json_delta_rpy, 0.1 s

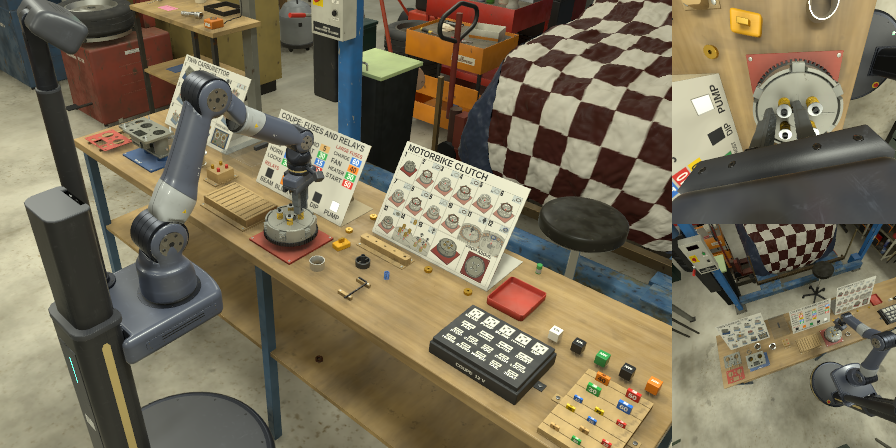R 508 -30 120, 0 0 -100, -97 -25 0, 27. Base. Camera -565 -1216 1099, 60 58 -55, 70 -72 0

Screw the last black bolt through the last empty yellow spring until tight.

{"arm": {"position": {"x": -0.3, "y": 0.1, "z": -0.4}, "rotation": {"roll": 0.0, "pitch": 0.0, "yaw": 12.0}}}
